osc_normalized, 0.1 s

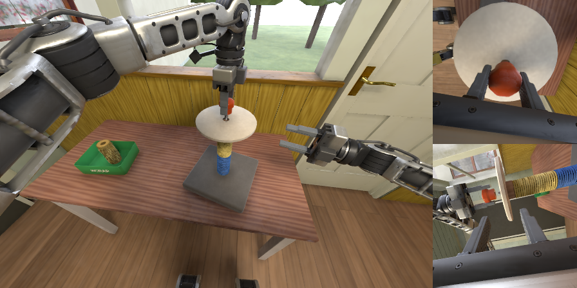R 450 -182 322, 36 93 0, 0 0 -100, 50. L 518 -2 375, 0 0 -100, 96 -27 0, 44. Base. Head 3 44. Camera 122 5 601, 71 4 -70, 6 -100 0

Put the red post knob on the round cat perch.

[0.000, 0.000, 0.000, 0.000, 0.000, 0.000, 0.09, 0.001, 0.000, -0.014, 0.000, 0.000, 0.000, 0.38, 0.000, 0.000, 0.000, 0.000, 0.000]
